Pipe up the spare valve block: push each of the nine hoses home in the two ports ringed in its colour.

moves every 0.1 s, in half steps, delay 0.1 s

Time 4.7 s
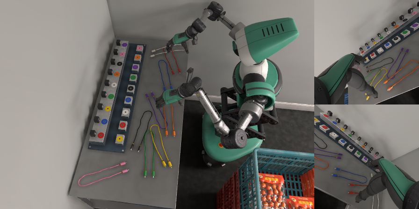C559 R527785516500600500401500511096t515488623i521606624m504606625r487607622l472604602e586768586 L512774416500600501600500490096t515512623i521394624m504394625r487393622l472396602e586777368

hold
Lm500502500
Li498500500m500519499r500511501l500502501
Li496500500m500544485r500542494l502524507
Li495500500m501556462r502564467l506554496
Lm502543456r503553448l507562468
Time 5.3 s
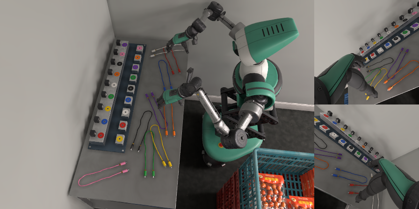C559 R527785516500600500401500511096t515488623i521606624m504606625r487607622l472604602e586768586 L512774416500600501600500490077t515512623i517395624m505446601r488448605l476435606e586777368

Li498500500m502520467r502525452l504540454
Lm501505486l502514464
Lm501501493
Lm500500495r500500498l501500497
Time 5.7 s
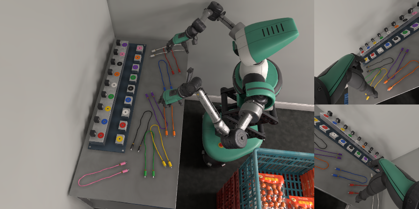C559 R527785516500600500401500511096t515488623i521606624m504606625r487607622l472604602e586768586 L512774416500600501600500490072t515512623i516395624m506457578r490460567l478462564e586777368

Rm500498500 Lr500500499l501500498
Ri498500500m500481499r500489501l500498501 Ll501500498
Ri496500500m500456485r500458494l502476507
Ri495500500m502444462r502436467l506446496 Ll500500498
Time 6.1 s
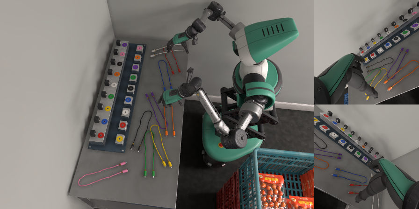C559 R527785516500600500401500511087t515488623i518605624m504574619r487580621l473591608e586768586 L512774416500600501600500490072t515512623i516395624m506457574r490460566l479462562e586777368

Ri496500500m502457456r503447447l507438468
Rm502480467r502475452l504460454
Ll500499499
Rm500498493l501500485
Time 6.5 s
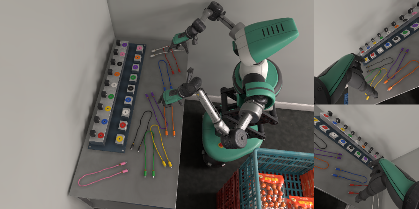C559 R527785516500600500401500511072t515488623i515605624m506543579r490540569l478539566e586768586 L512774416500600501600500490072t515512623i516395624m506457574r490460566l479462560e586777368

Rm500500495r500500498l501500497
Rl501500498 B501501504
Rr500500499 B504503513
Rl500500498 B509505526
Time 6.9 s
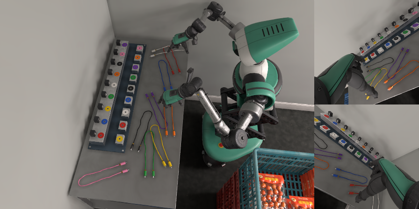C559 R526785514499600500400499509072t515488623i515605624m506543574r490540567l479539562e584768584 L513774414500600501600500492072t515512623i516395624m506457574r490460566l478461560e587777366

Rl500500498 B513508540
R495502496 B517511551
B520513561
B522514568
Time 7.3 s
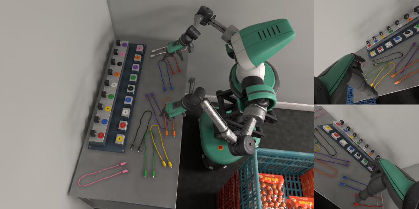C559 R515785492500600500400500495072t515488623i515605624m506543574r490540566l478539560e563769570 L516774391500600501600500506072t515512623i516395624m506457574r490460566l478461560e597777355

B523516574
B524517576
B524517577
B523516575
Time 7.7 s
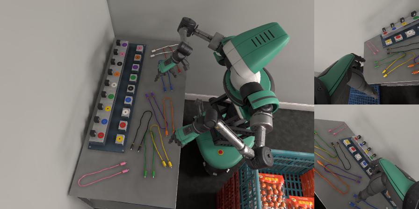C559 R504785451500600500405500470072t515488623i515605624m506543574r490540566l478539560e534768543 L531774353500600501595500531072t515512623i516395624m506457574r490460566l478461560e616777340

L503498501 B522515570
B520513563
B517511554
B513509543
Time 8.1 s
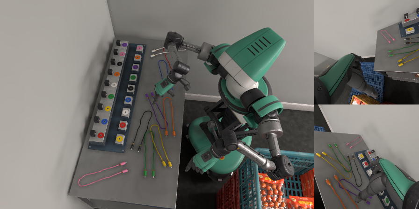C559 R504785421500600500412500453072t515488623i515605624m506543574r490540566l478539560e516768514 L547774329500600501588500548072t515512623i516395624m506457574r490460566l478461560e634777331

B510506530
B506503517
hold
hold
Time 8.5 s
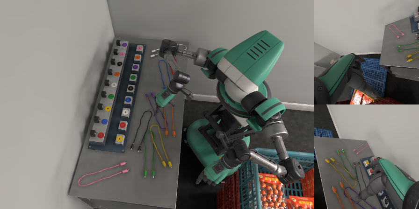C559 R504785413500600500414500450072t515488623i515605624m506543574r490540566l478539560e511768505 L552774324500600501586500551072t515512623i516395624m506457574r490460566l478461560e640777329

hold
hold
hold
hold
